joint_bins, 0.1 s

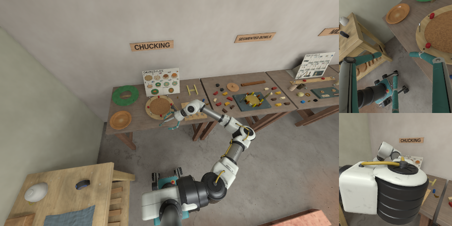R joints 79 58 -77 105 -68 61 -72, 508 -52 162, 6 67 -74, 38 -70 -61, 94, tips 0 -54 199, 46 27 199, -46 27 199. Torso joints 329. Base. Head -10 58. Camera 90 -22 1005, 52 -9 -85, -17 -98 0

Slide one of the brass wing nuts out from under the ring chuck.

136 120 123 130 109 137 133 138 128 128 128 128 128 128 128 128 128 128 128 128 128 128 128
